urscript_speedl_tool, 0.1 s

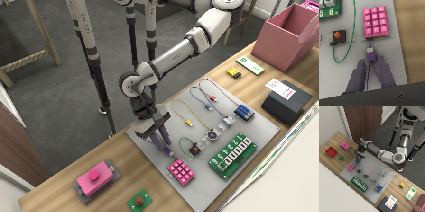R 26 603 312, 43 81 -40, -69 0 -72, 23. Base. Camera 632, 1 79 61, 100 -2 0

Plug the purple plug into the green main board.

speedl(in_tool([0.006, -0.001, 0.040, 0.00, 0.00, 0.00]), a=5)
rq_move(202)
set_base([0.000, 0.000, 0.00])
